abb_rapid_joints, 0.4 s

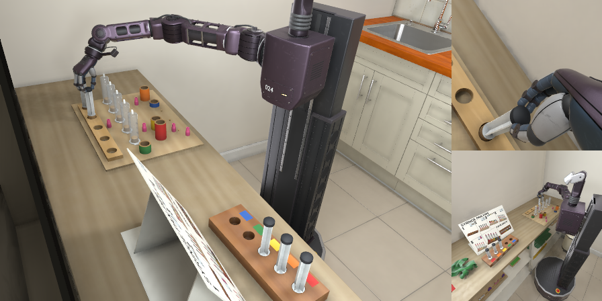R joints 95 75 -105 44 125 -55 -47, 477 -597 145, 0 1 -100, 100 9 0, 22, tips 13 21 104, 20 56 105, 5 55 105, -8 34 55, -18 33 49. Torso joints 638. Base. Camera 1068 631 765, -62 -55 -56, -69 72 6
MoveAbsJ [94.5,75.2,-105.2,43.6,125.3,-55.4,-47.0], vmax, fine, tool0;
g_MoveTo 22.0;
Set_thumb [12.9,20.8,104.3];
Set_index [20.0,55.6,105.3];
Set_middle [5.3,55.1,105.0];
Set_ring [-8.3,33.7,54.8];
Set_little [-18.1,33.0,48.8];
Set_torso [638.0];
Set_base [0.0,0.0,0.0];

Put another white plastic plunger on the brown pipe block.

MoveAbsJ [105.8,76.0,-102.7,46.6,114.0,-64.6,-39.7], vmax, fine, tool0;
g_MoveTo 6.3;
Set_thumb [14.0,32.6,101.2];
Set_index [18.8,50.2,103.6];
Set_middle [5.4,48.2,103.0];
Set_ring [-8.2,33.6,51.3];
Set_little [-17.0,33.0,46.4];
Set_base [0.1,0.2,0.0];
